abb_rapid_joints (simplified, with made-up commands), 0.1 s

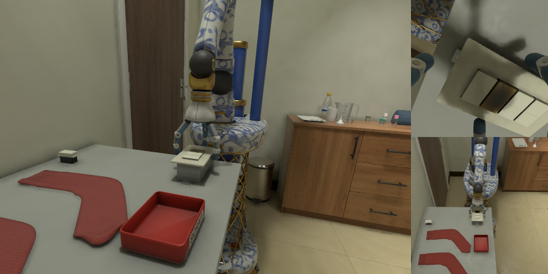R joints -16 17 -12 135 7 29 -5, 376 28 60, 0 0 -100, 100 7 0, 118, tips 0 -67 147, 58 33 147, -58 34 147. Torso joints 504. Base. Camera 947 236 264, -92 -30 -26, -32 94 4
MoveAbsJ [-15.8,16.6,-11.7,134.9,6.5,29.0,-5.1], v10, fine, tool0;
g_MoveTo 118.1;
Set_thumb [0.0,-67.4,146.6];
Set_index [57.9,33.4,146.9];
Set_middle [-57.9,33.5,146.9];
Set_torso [504.4];
Set_base [0.0,0.0,0.0];

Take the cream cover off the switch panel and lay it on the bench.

g_MoveTo 101.1;
Set_thumb [0.0,-54.4,146.6];
Set_index [48.9,28.4,146.9];
Set_middle [-48.9,28.5,146.9];
Set_base [0.0,0.1,0.0];
